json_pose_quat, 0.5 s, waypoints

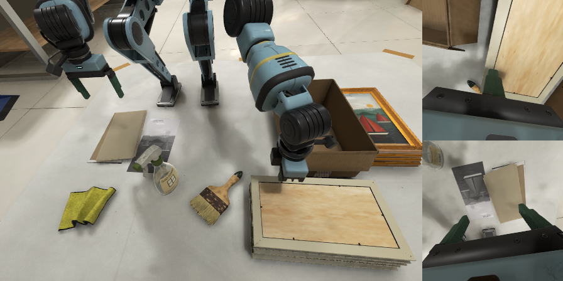R 341 -201 264, 0 0 -100, 0 -100 0, 110. L 560 360 120, -1 0 -100, 100 -4 -1, 0. Camera 837 215 604, -65 -10 -76, -6 99 -8
{"right": {"position": [0.341, -0.201, 0.264], "rotation": [0.001, -1.000, 0.000, 0.001], "gripper": 0.110}, "left": {"position": [0.560, 0.360, 0.120], "rotation": [0.003, -0.720, -0.694, 0.001], "gripper": 0.000}}

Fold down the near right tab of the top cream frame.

{"right": {"position": [0.341, -0.201, 0.263], "rotation": [0.000, -1.000, 0.000, 0.002]}, "left": {"position": [0.562, 0.364, 0.104], "rotation": [0.000, -0.717, -0.697, -0.002]}}
